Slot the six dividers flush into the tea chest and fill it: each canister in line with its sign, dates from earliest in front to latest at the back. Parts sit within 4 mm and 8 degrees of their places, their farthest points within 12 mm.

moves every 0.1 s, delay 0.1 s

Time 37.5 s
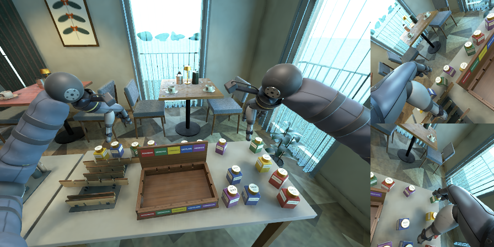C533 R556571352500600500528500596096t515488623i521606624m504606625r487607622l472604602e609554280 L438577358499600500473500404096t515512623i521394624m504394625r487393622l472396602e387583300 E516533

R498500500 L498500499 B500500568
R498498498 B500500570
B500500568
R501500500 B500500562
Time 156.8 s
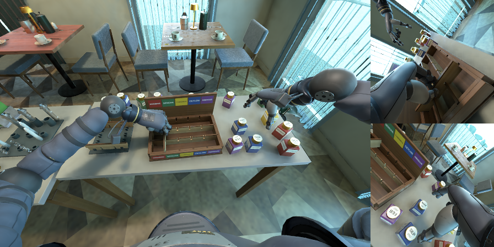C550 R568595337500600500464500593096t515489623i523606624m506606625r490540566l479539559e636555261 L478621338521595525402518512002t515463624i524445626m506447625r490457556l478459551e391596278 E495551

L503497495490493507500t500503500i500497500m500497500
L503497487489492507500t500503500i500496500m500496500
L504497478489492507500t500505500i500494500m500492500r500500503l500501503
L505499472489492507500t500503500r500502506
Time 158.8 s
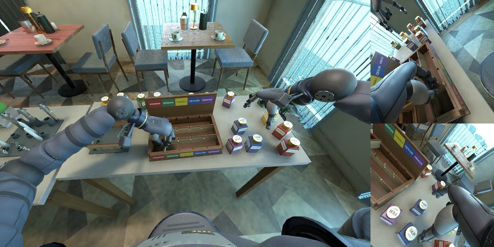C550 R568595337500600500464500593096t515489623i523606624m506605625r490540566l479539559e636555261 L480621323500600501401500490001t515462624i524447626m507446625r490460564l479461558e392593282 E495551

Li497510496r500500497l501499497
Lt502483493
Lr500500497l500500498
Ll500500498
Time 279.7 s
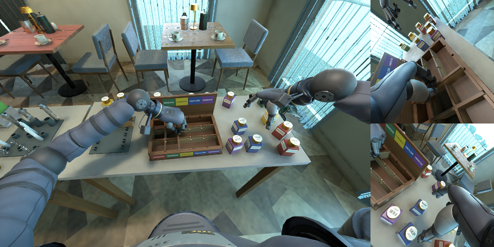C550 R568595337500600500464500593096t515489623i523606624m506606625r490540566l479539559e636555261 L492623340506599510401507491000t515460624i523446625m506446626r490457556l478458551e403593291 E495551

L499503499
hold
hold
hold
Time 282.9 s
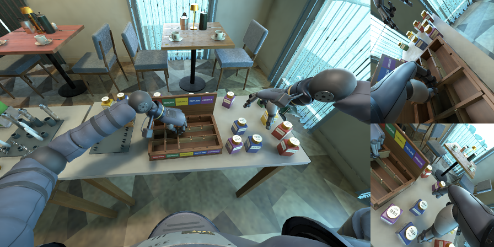C550 R568595338500600500464500593096t515489623i523606624m506606625r490540566l479539559e636555261 L492623340502599515400503491000t515460624i523446624m506446625r490457556l478458551e403593292 E495551

hold
L499506501
hold
hold
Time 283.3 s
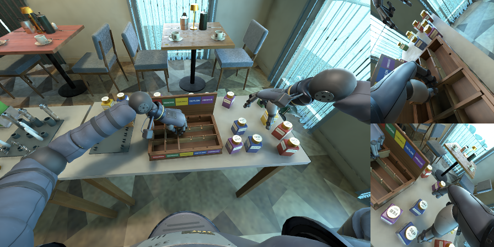C550 R568595337500600500464500593096t515489623i523606624m506606625r490540566l479539559e636555261 L492624340502599515400503491000t515460624i524446625m506446625r490457556l478458551e403593292 E495551

hold
hold
hold
hold
Li495521489m498523485
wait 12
L500502501497500502500
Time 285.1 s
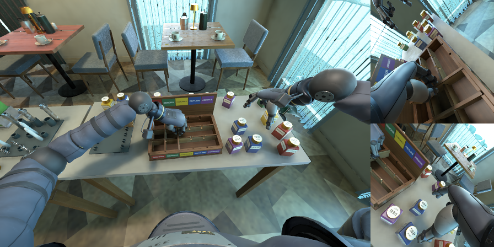C550 R568595337500600500464500593096t515489623i523606624m506606625r490540566l479539559e636555261 L492624340502599515400503491000t515460624i524446625m506446625r490457556l478458551e403593292 E495551

L501500501495500504500
L502500501496500506500
L502500501497500506500
L500501501499500501500
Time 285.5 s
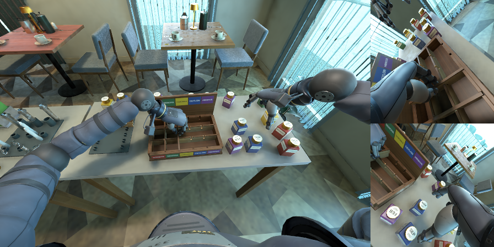C550 R568595337500600500464500593096t515489623i523606624m506605625r490540566l479539559e636555261 L493624340497599511400498491000t515460624i525446625m506447625r490457556l478458551e405591294 E495551

L498502500500500496500
L498503500
L499505500500500499500
L499507500
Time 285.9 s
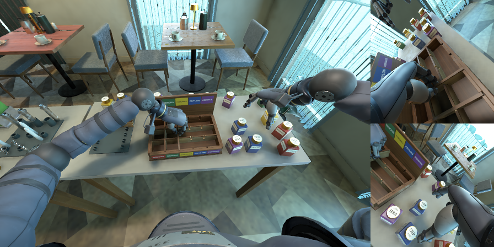C550 R568595337500600500464500593096t515489623i523606624m506606625r490540566l479539559e636555261 L493624340498599510400499491000t515460624i525446625m506446625r490457556l478458551e405592294 E495551

L499508501500500500500
L499508501
hold
hold
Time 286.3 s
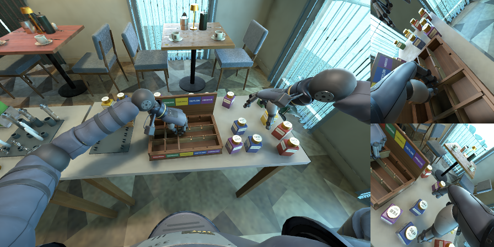C550 R568595338500600500464500593096t515489623i523606624m506605625r490540566l479539559e636555261 L493624340498599511400499491000t515460624i524446625m506447625r490457556l478458551e405592294 E495551

Lt506458474i494522488m498522486
hold
hold
L499508501
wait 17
L499504501498500500500
L499500501496500500500
L499498502495500499500
L499497501495500499500
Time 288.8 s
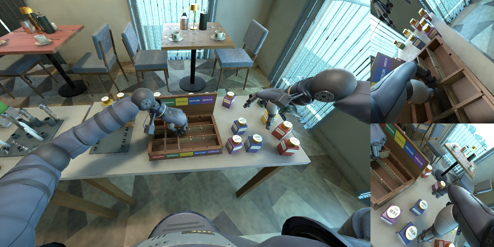C550 R568595337500600500464500593096t515489623i523606624m506606625r490540566l479539559e636555261 L492624340498600507400499492000t515460624i523446625m506447625r490457556l478458551e405592294 E495551

L500496501495499499500
L500497501495499499500
L498498500497500495500
L497499499499499492500
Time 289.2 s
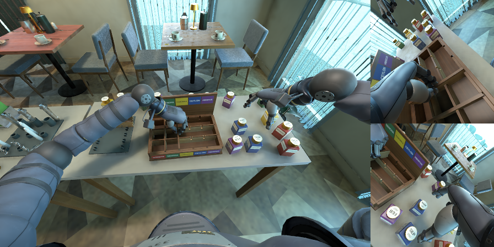C550 R568595337500600500464500593096t515489623i523606624m506605625r490540566l479539559e636555261 L492623340500600501400500491000t515460624i523446625m506447625r490457556l478458551e406591295 E495551

L498500499499500498500
L502500500498501506500
L504501500498501511500
L504501500499501510500
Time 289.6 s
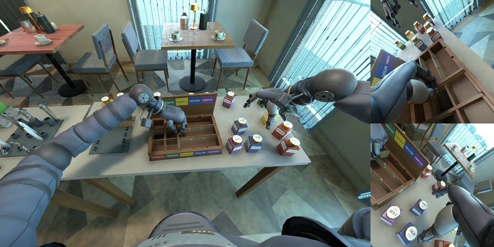C550 R568595337500600500464500593096t515489623i523606624m506605625r490540566l479539559e636555261 L492623340500600499400499491000t514460624i523446625m506446625r490457556l478458551e408590296 E495551

L501500499500500502500
L498500499500499494500t506457474m498521487
hold
L498500499500500498500
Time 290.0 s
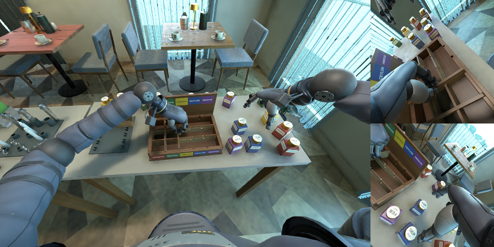C550 R568595337500600500464500593096t515489623i523606624m506606625r490540566l479539559e636555260 L492623340499600498400499491000t514460624i523446625m506447625r490457556l478458551e407591295 E495551

hold
hold
hold
hold
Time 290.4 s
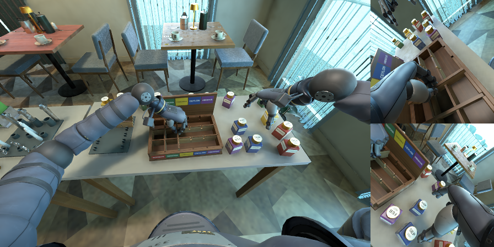C550 R568595337500600500464500593096t515489623i523606624m506606625r490540566l479539559e636555261 L492623340499600499400499491000t514460624i523446625m506447625r490457556l478458551e407591295 E495551

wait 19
L500501500
L500502500501500500500
L501503499501500501500
L501504499
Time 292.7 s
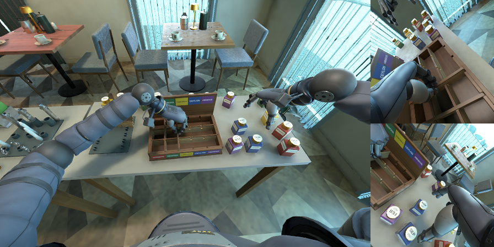C550 R568595337500600500464500593096t515489623i523606624m506606625r490540566l479539559e636555261 L492623340499600500400499491000t514460624i523447624m506447625r490457556l478458551e407591295 E495551

L501507499500500501500
L500510499
L500511499
L500513499m498520488
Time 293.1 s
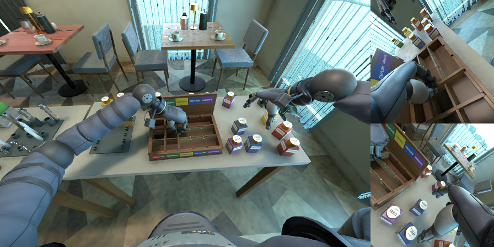C550 R568595337500600500464500593096t515489623i523606624m506606625r490540566l479539559e636555261 L493625340498600500400498491000t514460624i523447624m506447625r490457556l478458551e407592295 E495551

L500509500
L500506500
L500505500
hold
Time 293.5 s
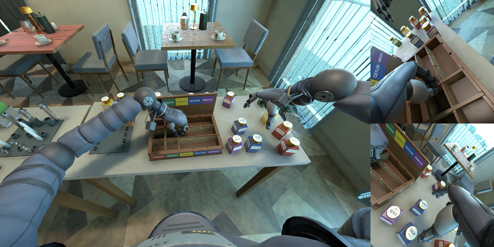C550 R568595337500600500464500593096t515489623i523606624m506605625r490540566l479539559e636555261 L493627340498600500400498491000t514460624i523447624m507447625r490457556l478458551e407593295 E495551

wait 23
L500504500
L500503500
L500502500500500500500
L500501500t504466482i497517491m498515492
Lt501487496i499506498m499505498
